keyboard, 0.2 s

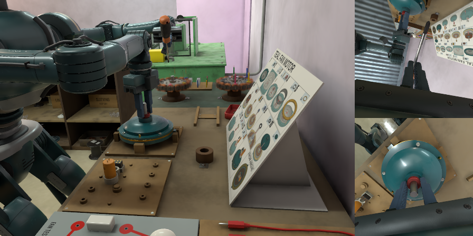R -115 292 822, 0 100 0, 55 0 84, 29. L -43 120 1055, -1 25 -97, 100 0 0, 5. Base. Camera 386, -2 36 93, 100 5 0

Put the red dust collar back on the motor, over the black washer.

R> z13 L> x5
